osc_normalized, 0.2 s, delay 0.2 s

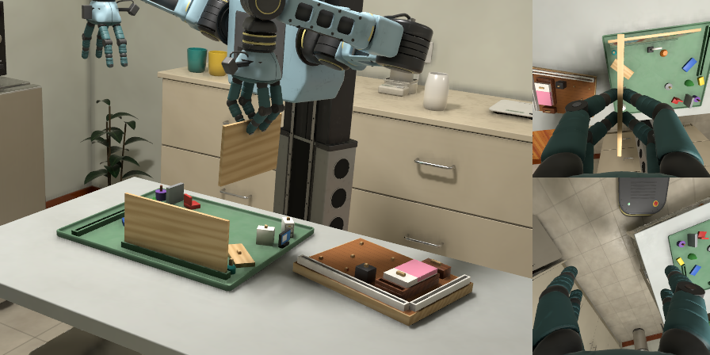R 432 -196 294, 0 0 -100, 0 100 0, 112, tips 19 -66 131, 19 66 131, -19 66 131, -19 -66 131. L 445 408 267, 2 -1 -100, 25 -97 1, 0, tips 19 6 130, 19 -9 131, -19 -9 130, -19 6 131. Base. Camera 1240 1401 577, -61 -73 -31, -78 63 6

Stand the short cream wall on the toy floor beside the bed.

[0.000, 0.000, 0.000, 0.000, 0.000, 0.000, -1.00, 0.000, 0.000, 0.000, 0.000, 0.000, 0.000, 0.000, 0.000, 0.000, 0.000, 0.000, 0.000, -0.158, 0.299, -0.005, -0.003, 0.000, -0.038, 1.00, 0.000, 0.000, 0.000, 0.000, 0.000, 0.000, 0.000, 0.000, 0.000, 0.000, 0.000, 0.000, 0.000, 0.000, 0.000]
